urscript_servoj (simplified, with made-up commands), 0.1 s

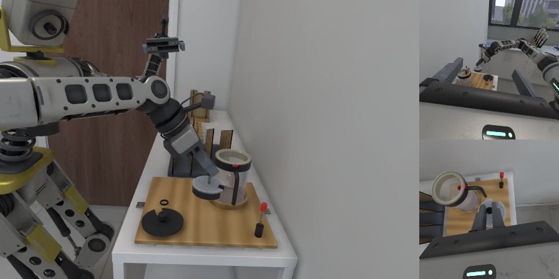R joints 114 65 -109 112 -107 57 45, 536 -274 152, 65 10 -75, 15 -99 1, 13. L joints 55 43 -9 116 -64 67 -25, 384 112 379, 16 -98 -7, -98 -15 -16, 110. Torso joints 357. Base. Camera 475 -791 411, 9 93 -35, 99 -6 10
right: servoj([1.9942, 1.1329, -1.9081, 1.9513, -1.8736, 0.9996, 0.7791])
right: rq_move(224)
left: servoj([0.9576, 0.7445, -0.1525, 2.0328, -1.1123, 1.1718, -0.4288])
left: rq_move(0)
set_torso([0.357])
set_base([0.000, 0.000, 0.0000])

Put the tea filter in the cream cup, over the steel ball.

right: servoj([2.0246, 1.0488, -1.8825, 1.9391, -1.9124, 1.1371, 0.9967])
right: rq_move(240)
